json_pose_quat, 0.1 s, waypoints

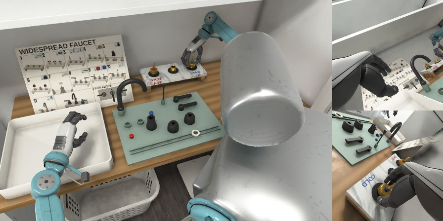R 538 -537 91, 0 0 -100, 47 88 0, 40, tips 15 19 124, 21 74 125, 4 75 125. L 588 109 148, 35 -78 -52, -37 39 -84, 40, tips 15 -19 124, 21 -75 125, 4 -74 125. Base. Camera 81 375 709, 40 -60 -69, -82 -57 2
{"right": {"position": [0.538, -0.537, 0.091], "rotation": [0.001, -0.245, -0.970, 0.000], "gripper": 0.040, "thumb": [0.015, 0.019, 0.124], "index": [0.021, 0.074, 0.125], "middle": [0.004, 0.075, 0.125]}, "left": {"position": [0.588, 0.109, 0.148], "rotation": [0.061, -0.259, 0.831, -0.488], "gripper": 0.040, "thumb": [0.015, -0.019, 0.124], "index": [0.021, -0.075, 0.125], "middle": [0.004, -0.074, 0.125]}, "base": [0.000, 0.000, 0.000]}

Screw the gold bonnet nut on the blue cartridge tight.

{"right": {"rotation": [-0.001, -0.252, -0.968, 0.001], "gripper": 0.038, "thumb": [0.015, 0.021, 0.124], "index": [0.021, 0.072, 0.125], "middle": [0.004, 0.073, 0.125]}, "left": {"rotation": [0.062, -0.264, 0.832, -0.484], "thumb": [0.014, -0.019, 0.124], "middle": [0.004, -0.075, 0.125]}}
